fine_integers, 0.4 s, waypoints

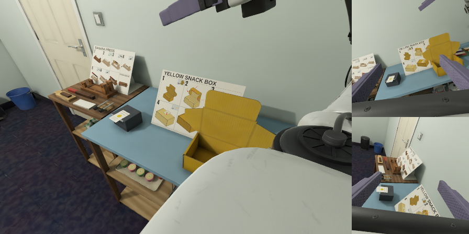R 323 -418 553, 90 -32 -29, -27 -94 20, 128. L 433 84 408, 5 -100 -7, -99 -4 -15, 128. Base. Head -55 38. Camera 120 -72 571, 46 -65 -61, -82 -58 0
32292,-41834,55325,22849,-1514,16330,12800,43300,8427,40779,12257,-13518,13183,12800,0,0,0,-9554,6552

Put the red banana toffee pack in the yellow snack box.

32331,-41757,55343,22840,-1522,16307,12800,43333,8499,40773,12277,-13498,13205,12800,-9003,863,-1870,-9553,6549
